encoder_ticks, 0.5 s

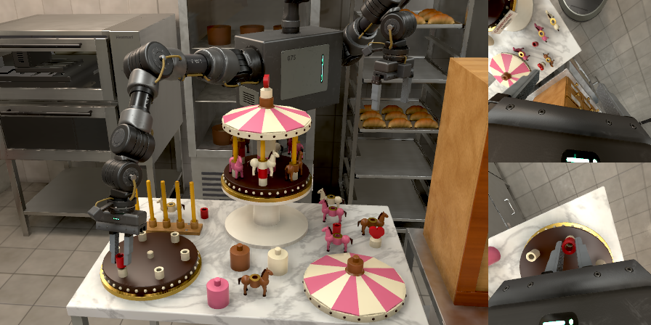R joints -49 116 -13 70 -22 21 -27, 402 -803 80, 17 -19 -97, -76 -65 0, 23. L joints 131 -10 -115 70 -74 48 168, 527 -26 362, 0 0 -100, 0 100 0, 110. Torso joints 825. Base. Camera 1378 -1088 755, -76 51 -40, 56 83 -2
1494,3366,1906,2844,1796,2291,1738,23,3536,1935,740,2847,1202,2600,3958,110,825,0,0,2048

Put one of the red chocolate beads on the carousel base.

1472,3363,1919,2835,1803,2291,1741,36,3536,1934,740,2846,1202,2600,3957,110,825,0,0,2048
